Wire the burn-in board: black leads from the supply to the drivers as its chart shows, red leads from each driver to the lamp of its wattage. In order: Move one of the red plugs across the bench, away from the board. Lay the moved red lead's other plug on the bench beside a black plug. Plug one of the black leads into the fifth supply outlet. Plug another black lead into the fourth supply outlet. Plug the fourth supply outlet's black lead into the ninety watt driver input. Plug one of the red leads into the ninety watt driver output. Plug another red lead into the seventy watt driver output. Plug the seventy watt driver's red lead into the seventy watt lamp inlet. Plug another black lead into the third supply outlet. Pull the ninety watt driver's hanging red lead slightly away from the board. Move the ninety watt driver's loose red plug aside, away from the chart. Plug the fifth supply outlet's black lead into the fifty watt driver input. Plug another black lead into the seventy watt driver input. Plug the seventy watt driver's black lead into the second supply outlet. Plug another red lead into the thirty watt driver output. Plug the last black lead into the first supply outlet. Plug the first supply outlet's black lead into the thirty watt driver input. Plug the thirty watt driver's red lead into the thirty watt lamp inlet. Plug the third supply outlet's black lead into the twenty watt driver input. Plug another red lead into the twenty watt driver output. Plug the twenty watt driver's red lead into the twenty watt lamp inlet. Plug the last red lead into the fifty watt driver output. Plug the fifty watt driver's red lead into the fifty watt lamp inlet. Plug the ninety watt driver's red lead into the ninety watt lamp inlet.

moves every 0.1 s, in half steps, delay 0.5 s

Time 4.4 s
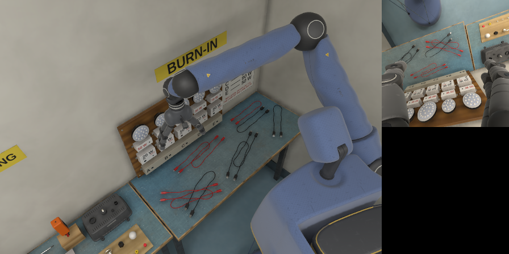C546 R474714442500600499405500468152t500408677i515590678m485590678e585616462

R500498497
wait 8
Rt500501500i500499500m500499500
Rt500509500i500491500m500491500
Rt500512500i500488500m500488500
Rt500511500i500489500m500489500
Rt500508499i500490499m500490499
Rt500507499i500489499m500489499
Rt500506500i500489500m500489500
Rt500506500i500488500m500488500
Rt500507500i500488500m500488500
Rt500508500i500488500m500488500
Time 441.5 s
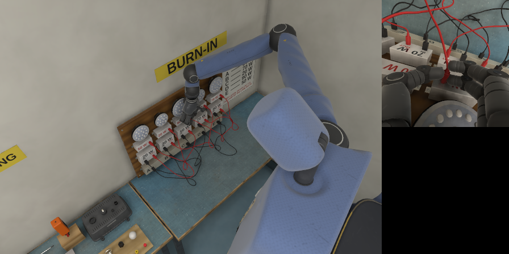C546 R476784535489598514443505418004t500487658i515514660m485514661e586659528

R503496494
hold
hold
Rt500510494i500492496m500488495
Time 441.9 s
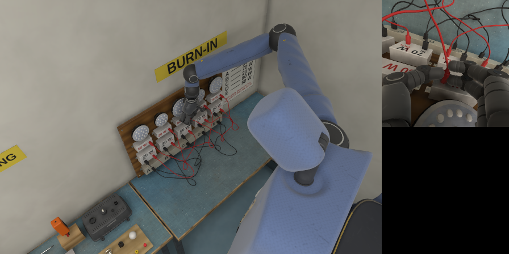C546 R476784535488598514443505418004t500487658i515513660m485514661e586658528

Rm500489495
R503496494
Rm500488494
Rt500512492i500490494m500487493
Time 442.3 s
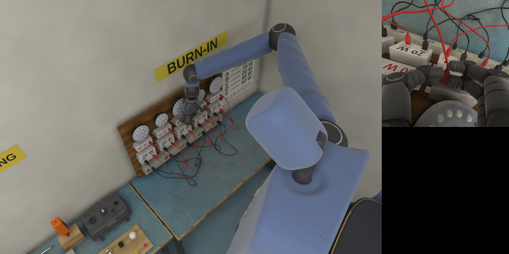C546 R476784535488598514442505418005t500486659i515514660m485514661e586658528

Rt500513492i500489494m500486493
Rt500514491m500485492
hold
Rt500511492i500492494m500488493
Rt500501497i500500497m500498496
Rt500490500i500509500m500509499
Rt500487501i500512500m500511499
R503496494t500486502i500511501m500513501
Rt500493500i500506500m500507500
Rt500498499i500502500m500502500
hold
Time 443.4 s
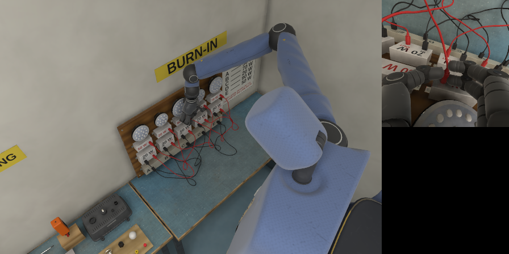C546 R476784535488598514442505418006t500485658i515515659m485514660e587658528

Rt500501500
hold
R504492493
R508488489
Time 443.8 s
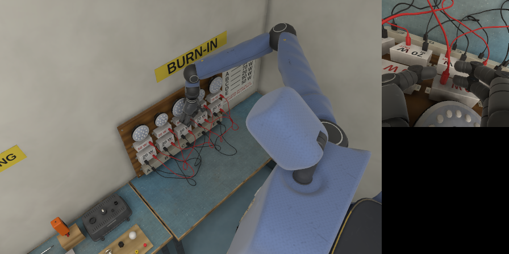C546 R477783534488598514442505418031t500472659i515526660m485526660e587658528

R518480478
R528472466
R542462451
R553454437e554484496
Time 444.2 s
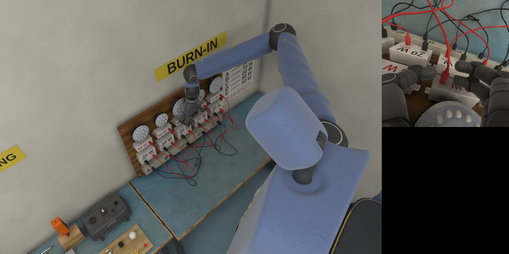C546 R477783534488598514442505418030t500473658i515526660m485525660e587658528

R562448427e561482495
R567444422e562486493
R564448425e555490492
R557454433e549488492
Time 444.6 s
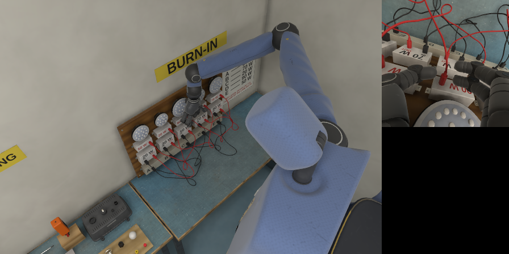C546 R481779529488598514442505418030t500473658i515526660m485525660e593657528

R547464443
R537470453
R526480467
R517484477
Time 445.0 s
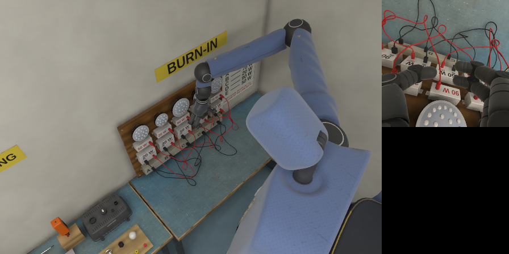C546 R494769515487598515442505418030t500473658i515526660m485525660e605653526

R508490486
hold
hold
hold
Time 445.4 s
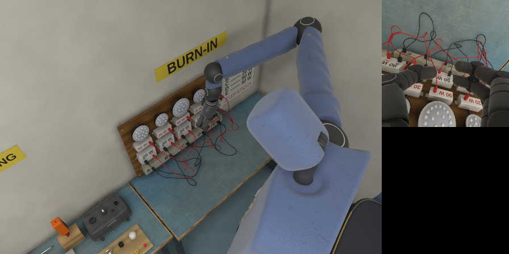C546 R503762504488598515442505418030t500473658i515526660m485525660e612652525

hold
hold
hold
R500498497
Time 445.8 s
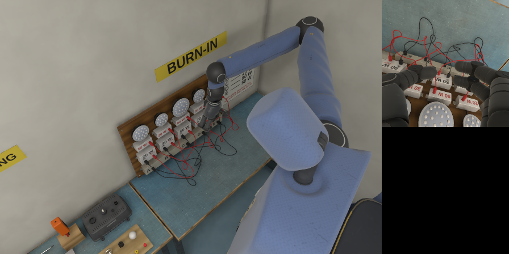C546 R505761502488598514442505418030t500473658i515526660m485525660e612651525

hold
hold
hold
hold
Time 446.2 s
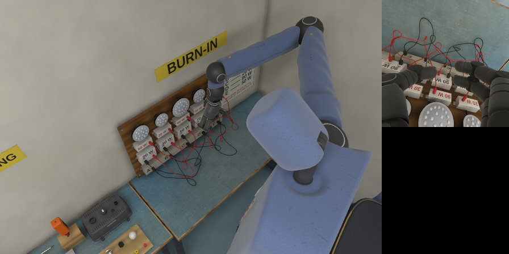C546 R505761502488598514442505418030t500473658i515526660m485525660e612651525

hold
hold
hold
hold
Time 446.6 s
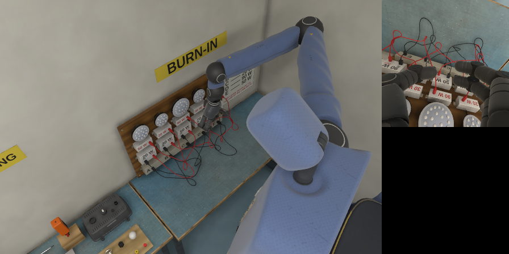C546 R505761503488598514442505418030t500473658i515526660m485525660e612651525

done
